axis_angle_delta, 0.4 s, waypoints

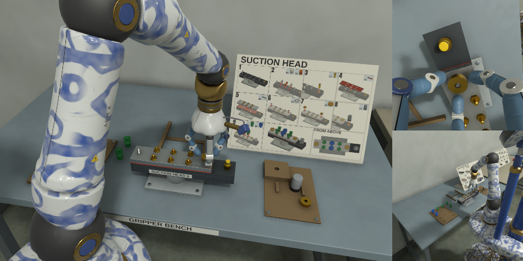R 378 -235 957, 0 1 -100, -53 85 1, 37, tips 0 -27 146, 23 13 147, -23 13 146. Base. Camera -243 -196 1494, 81 -1 -59, 0 -100 1

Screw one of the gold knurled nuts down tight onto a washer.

position: 0.0 0.0 -0.1; rotation: 0.00 -0.12 0.99 0.5; gripper: 2.8; thumb: 0.0 0.4 0.0; index: -0.5 -0.3 0.0; middle: 0.4 -0.2 0.0
base: 0.0 0.0 0.0
